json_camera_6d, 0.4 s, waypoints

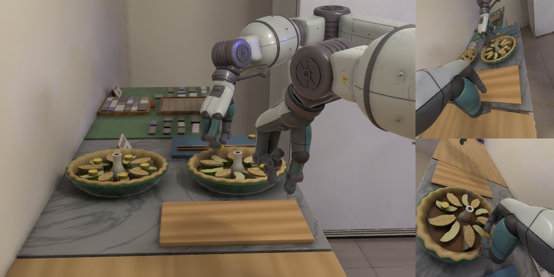R 29 22 1407, 1 95 31, -48 28 -83, 5, tips 24 38 133, 27 73 136, 9 55 84. L 132 73 977, 0 95 31, 54 26 -80, 14, tips 21 -34 153, 23 -83 155, 8 -54 93. Camera 513, 0 -95 -30
{"right": {"position": [0.029, 0.022, 1.407], "rotation": [0.877, 0.143, -0.460, -0.481, 0.281, -0.830], "gripper": 0.005, "thumb": [0.024, 0.038, 0.133], "index": [0.027, 0.073, 0.136], "middle": [0.009, 0.055, 0.084]}, "left": {"position": [0.132, 0.073, 0.977], "rotation": [0.839, -0.168, 0.518, 0.544, 0.255, -0.799], "gripper": 0.014, "thumb": [0.021, -0.034, 0.153], "index": [0.023, -0.083, 0.155], "middle": [0.008, -0.054, 0.093]}}

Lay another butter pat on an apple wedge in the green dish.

{"right": {"position": [0.012, 0.051, 1.323], "rotation": [0.877, 0.145, -0.459, -0.481, 0.274, -0.833], "gripper": 0.000, "thumb": [0.025, 0.041, 0.132], "index": [0.027, 0.070, 0.134], "middle": [0.009, 0.055, 0.084]}, "left": {"position": [0.132, 0.073, 0.977], "rotation": [0.839, -0.169, 0.517, 0.544, 0.256, -0.799], "gripper": 0.014, "thumb": [0.021, -0.034, 0.153], "index": [0.023, -0.083, 0.155], "middle": [0.008, -0.054, 0.093]}}
